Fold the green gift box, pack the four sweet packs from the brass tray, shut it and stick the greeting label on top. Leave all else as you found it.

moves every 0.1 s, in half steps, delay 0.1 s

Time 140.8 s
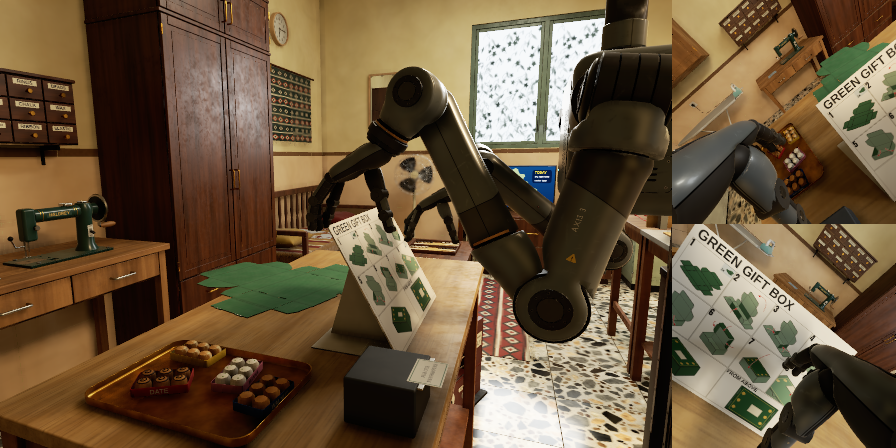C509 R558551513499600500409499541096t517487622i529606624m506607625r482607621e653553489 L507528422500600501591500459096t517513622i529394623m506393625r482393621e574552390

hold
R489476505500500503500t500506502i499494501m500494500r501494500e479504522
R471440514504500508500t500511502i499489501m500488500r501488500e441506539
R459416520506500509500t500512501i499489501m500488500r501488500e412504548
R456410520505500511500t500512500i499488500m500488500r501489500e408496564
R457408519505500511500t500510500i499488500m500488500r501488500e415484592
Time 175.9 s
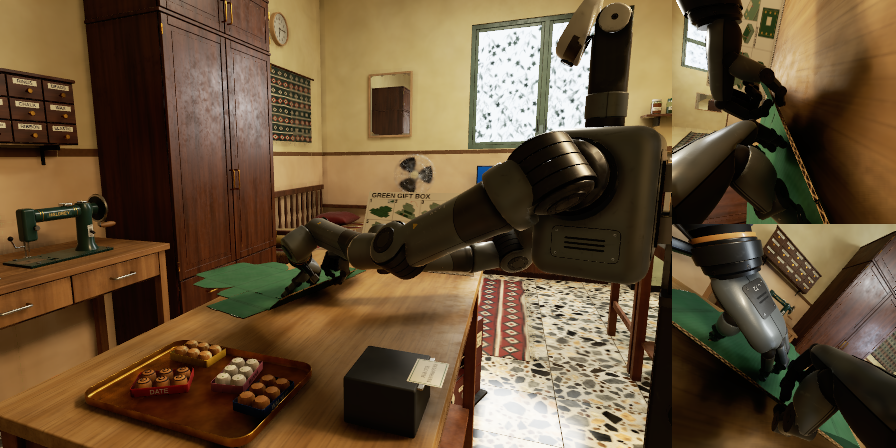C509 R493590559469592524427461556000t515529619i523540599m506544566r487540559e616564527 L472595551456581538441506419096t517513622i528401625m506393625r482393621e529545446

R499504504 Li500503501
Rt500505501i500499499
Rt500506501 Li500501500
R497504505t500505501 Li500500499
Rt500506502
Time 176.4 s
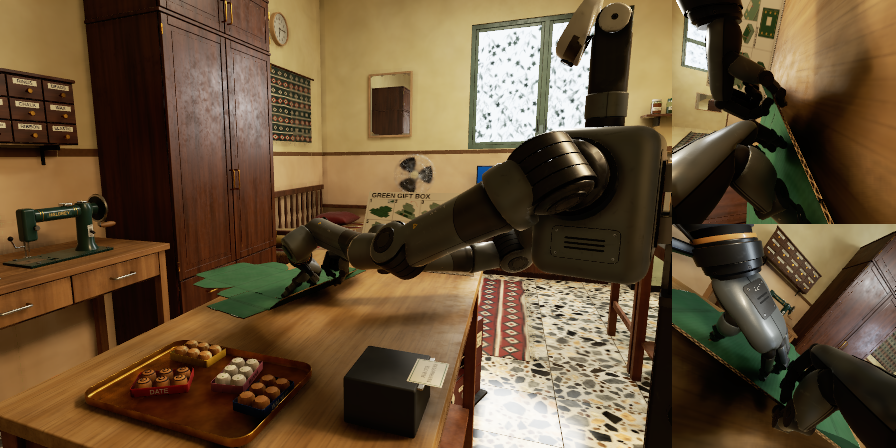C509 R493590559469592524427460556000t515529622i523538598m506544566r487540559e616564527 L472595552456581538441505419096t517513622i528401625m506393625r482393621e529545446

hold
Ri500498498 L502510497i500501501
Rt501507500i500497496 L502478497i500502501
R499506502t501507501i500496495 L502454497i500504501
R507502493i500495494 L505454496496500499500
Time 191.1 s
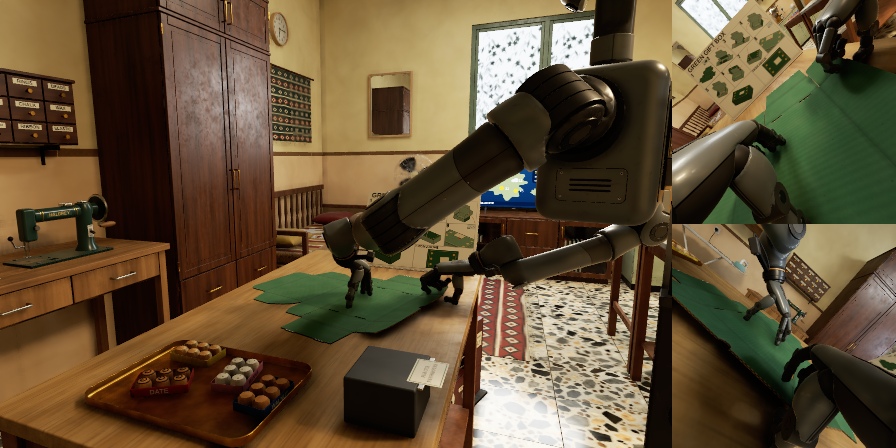C509 R567597533466593517418462543021t518520607i526572609m506544575r487540567e691544510 L515596533495600505455503411096t517512621i529395624m506392624r482393621e524528427

R489506519t499500501 Lt500496501
R486504520500498500500
R486498517498494499500 Li500498499
R485488514498494496500t500501500
R482476514496500495500 Lm500500502
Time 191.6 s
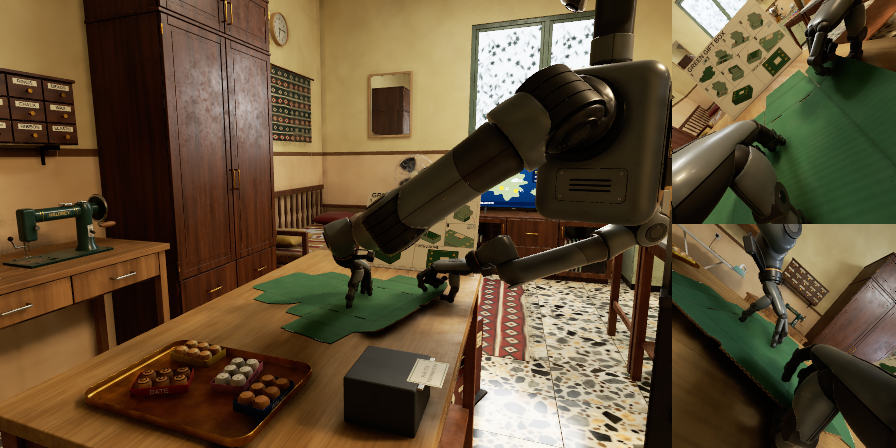C509 R565596536464592517418460541022t517519608i526572609m506544575r487540567e689544512 L515597533495600505455503411096t517512621i529396624m506393624r482393621e524528427

R477470518490500493500 Li500497499
R472474519473486493500 Li500496499
R468482521459474493500 Lt500496501
R465492522453470491500t500502499 L500528497493500500500i500499500m500501501
R466498520454470489500
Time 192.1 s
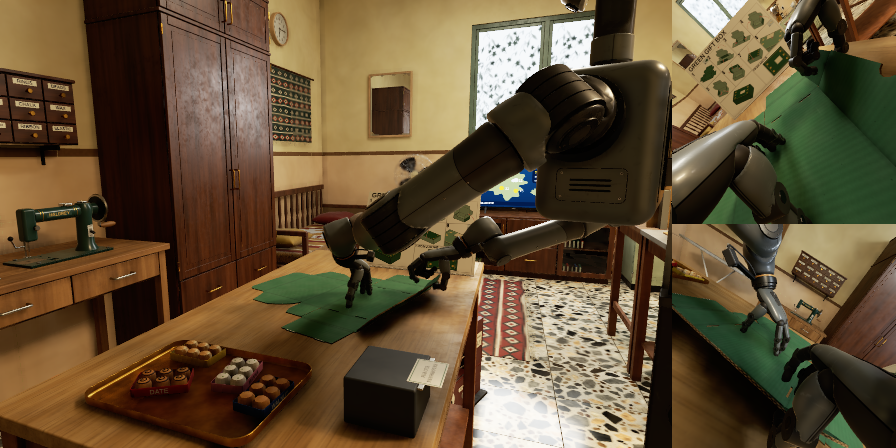C509 R559590539469595493411474537023t517519608i526572609m506544575r487540567e685535532 L514596533495600506455503411096t518511622i529394623m506392625r482393621e524528427

R469500522455478490500t500503499 Lm500502501
R473502525456492489500t500503499
R475506521458500490500e425414564 Lm500503501
R479508519461508492500t500504498e436434545
R483504520476524495500e490500503 Lt499497501m500504501
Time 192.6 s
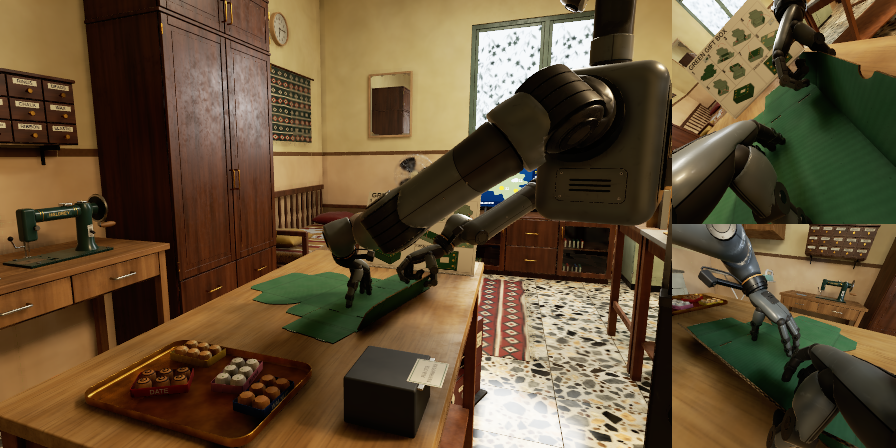C509 R553590541479586453405495532023t517519608i526572609m506544575r487540567e667511557 L514596534495600505456502410096t518510622i529394623m506391624r482393621e524528427

R488504516490536497500e539566462 Lm500505502
R494504515493542500500t500504499e553592439
R494502515497550500500t500504499
R496502517500558500500 Lt499497500m500506501
R499502519500562500500t500504499
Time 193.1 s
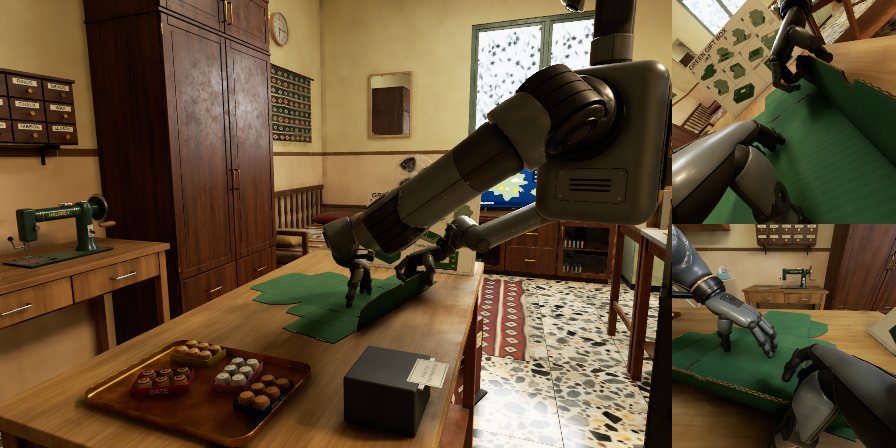C509 R552591544463582456423500564021t517520607i526572609m506544575r487540567e674525547 L514596534495600505456502410096t518510622i529394623m506391624r482393621e524528427

R501502520502558501500r500500499 Lm500506502
R493500520510530493500 Lt498497501m500507502
R484496518522496483500 Lm500508502
R474490519535480475500 Lm500509502
R467488518548478470500t501504499
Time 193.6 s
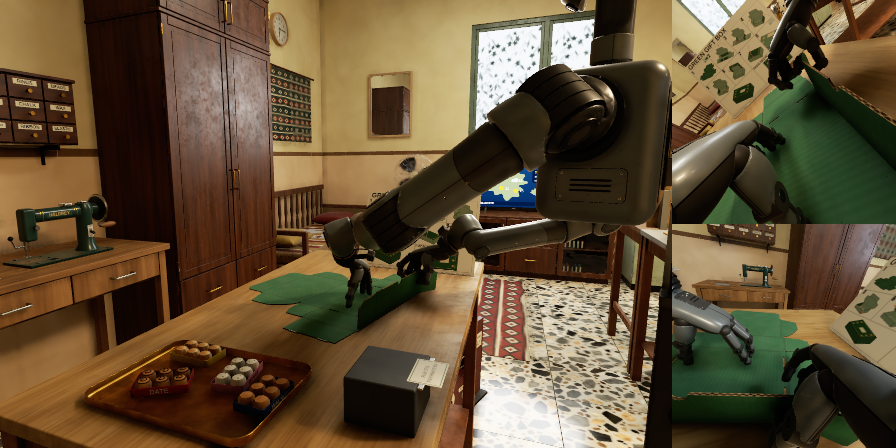C509 R551590548460588475441496580021t516520608i526572609m506544575r487541567e676540532 L514596534495600505456502410096t516510622i529393623m506391624r482393621e524528428

R461488517556478473500e441494534 Lt500497500
R458494514556480481500t502505499e445500522 Lm500508502
R460504515549484490500m500500499r500499500e457508506
R462516512538486502500t502508497m500499499e471514492 Lt502497501m500508503
R469526512526488509500 L503528492t503498501
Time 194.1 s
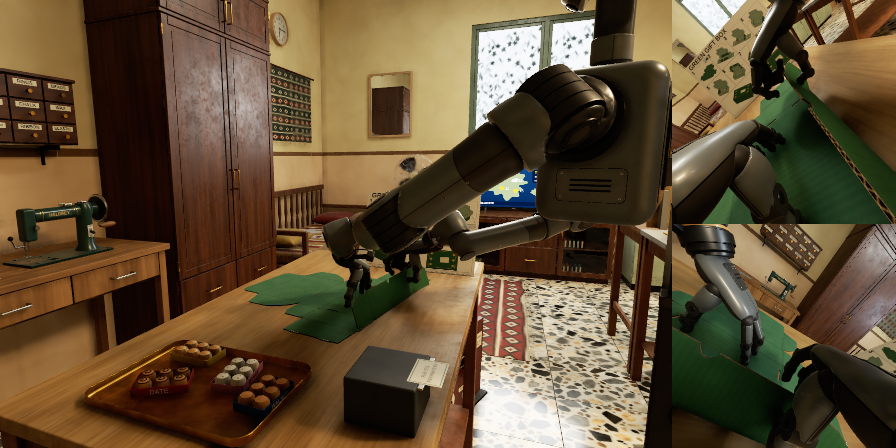C509 R544588552477597513425474562026t516516609i526572609m506546576r487540567e663539539 L514596534495600505456502410096t515509622i529393623m506393624r482393621e524528427

R477532511515490510500t502511496m500496497 Lt504498501
R487534508507496510500t502510497
R491522506504500508500t502507498m500499499 Lt504498501
R494518505502500504500t503506500 Lt504498501
R491514506t503504501m500501501 Lm500507501
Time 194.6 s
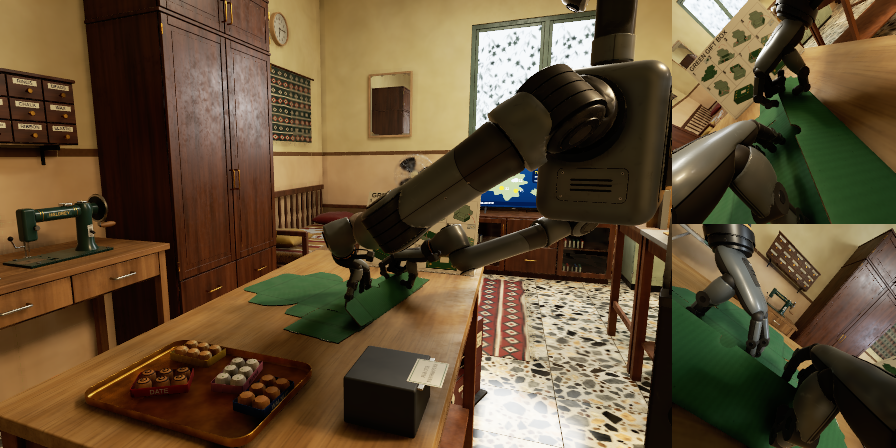C509 R541592553470593521424463554018t517523604i526572609m506543574r487540566e662542536 L514596534495600506456503410096t516510622i529393623m506393625r482393621e524528427

R497496500498498499500t503503503 Lt504498500
R506478492496494492500t502502504 Lm500506501
R521470481494492488500t501500503 Lt504497501
R532468472492492487500t500499502 Lt504497501m500505502
R542480466493490490500t499496501 L503528492
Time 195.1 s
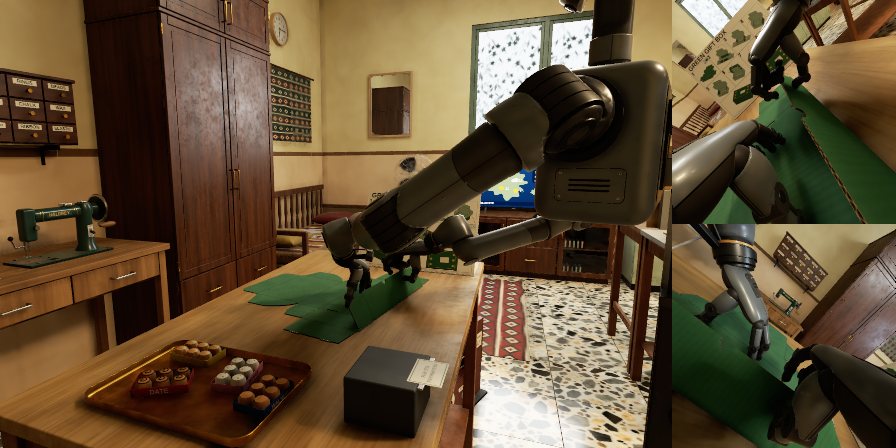C509 R544587550474595516420469551016t519525608i526572609m506544575r487540566e665538539 L514596534495600505455503411096t517510622i529393623m506394624r482393621e523528427

R545492464494488491500t499496500e537468517
R543504464496486492500
R535512471498488496500
R524514480498492499500t499499500 Lm500504502
R511510491498496499500
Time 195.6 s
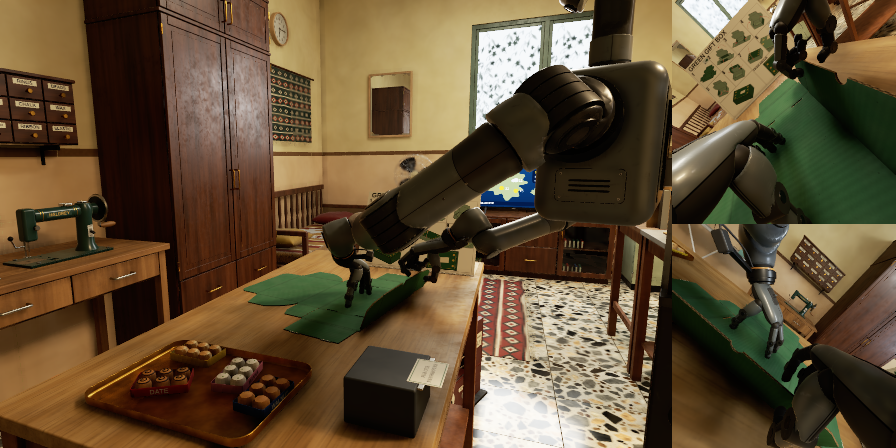C509 R556586541478597511413475543020t518521608i526572609m506544575r487540566e675531542 L514596534495600506455503411096t517510622i529393623m506394625r482393621e523528427

hold
R498502503500498500500
R498502503 Lm500503502
hold
hold
Lm500503501
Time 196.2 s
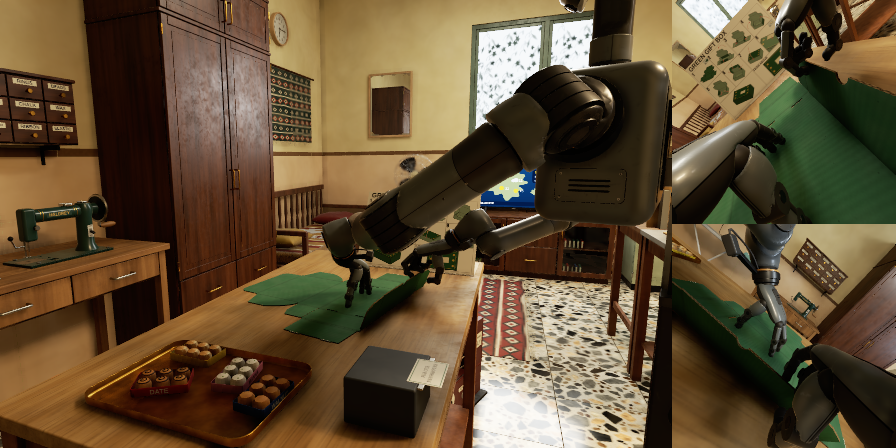C509 R557586540478597510412475541021t517521608i526572609m506544575r487540566e677531542 L514596534495600506455503411096t518510622i529393623m506394625r482393621e523528427

R497486505498498499500 L505526493
R495448507500494497500 L505516493m500502501
R489426519498488496500 L511506488
R475438546499480494500 L526496481
R462464571499474492500 L539492473496500502500t499501500
